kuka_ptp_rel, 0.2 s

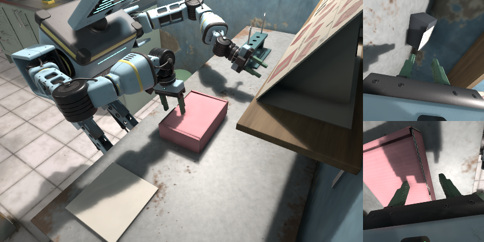R joints 132 21 -90 100 88 -90 -11, 522 -51 73, 18 0 -98, -98 0 -18, 70. L joints 142 50 -121 96 18 -38 16, 742 306 123, 95 -4 -31, 31 18 93, 40. Torso joints 318. Camera 940 -627 657, -41 61 -67, 85 53 -3

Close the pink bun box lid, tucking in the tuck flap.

R: PTP_REL {A1 0.04, A2 -0.01, A3 0.01, A4 0.09, A5 0.01, A6 -0.03, A7 0.10}
R: GRIP(69.9)
L: PTP_REL {A1 -2.94, A2 -0.83, A3 1.09, A4 -3.91, A5 -7.43, A6 2.82, A7 0.65}
